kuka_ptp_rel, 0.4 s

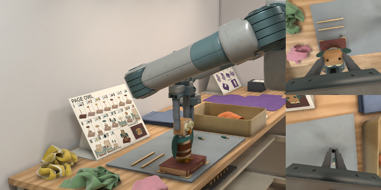R joints 67 43 -93 60 83 -64 -146, 685 -450 60, 2 -1 -100, -27 -96 0, 14. L joints 66 8 -83 99 67 -96 90, 512 -67 195, -1 0 -100, 4 -100 0, 72. Torso joints 883. Base. Camera -331 1461 680, 55 -81 -20, -83 -55 -3

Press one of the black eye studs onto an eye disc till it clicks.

R: PTP_REL {A1 -0.62, A2 10.72, A3 -2.47, A4 27.83, A5 -19.12, A6 9.99, A7 21.68}
R: GRIP(0.5)
L: GRIP(61.5)
